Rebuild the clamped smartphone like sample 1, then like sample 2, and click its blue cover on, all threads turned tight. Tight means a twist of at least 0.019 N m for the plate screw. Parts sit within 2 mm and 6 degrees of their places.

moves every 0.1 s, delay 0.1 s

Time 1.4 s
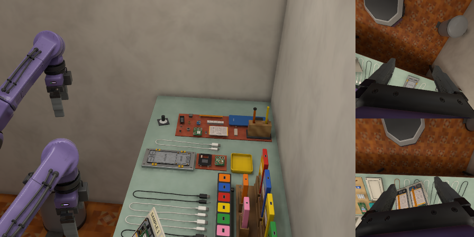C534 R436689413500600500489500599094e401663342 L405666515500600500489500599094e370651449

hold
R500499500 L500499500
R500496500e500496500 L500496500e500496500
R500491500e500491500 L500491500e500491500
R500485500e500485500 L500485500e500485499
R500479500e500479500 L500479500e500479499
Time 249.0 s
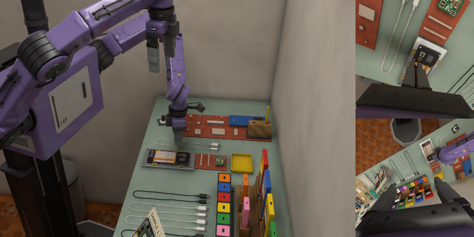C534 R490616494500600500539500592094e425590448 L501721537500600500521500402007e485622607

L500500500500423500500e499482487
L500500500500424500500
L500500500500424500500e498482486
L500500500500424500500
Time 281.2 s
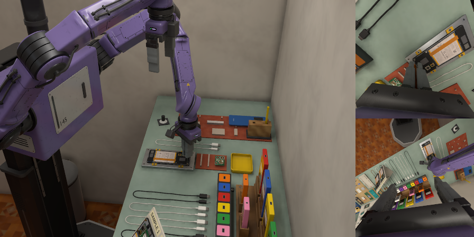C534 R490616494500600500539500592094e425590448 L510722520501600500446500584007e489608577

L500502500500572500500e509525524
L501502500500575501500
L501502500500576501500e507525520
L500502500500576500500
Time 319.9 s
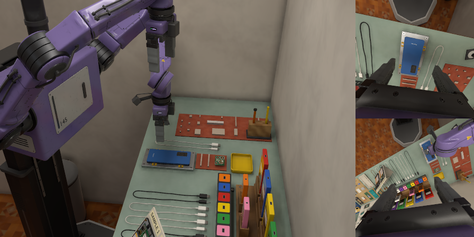C534 R490616494500600500539500592094e425590448 L486706533501600500511500599094e479609606

done
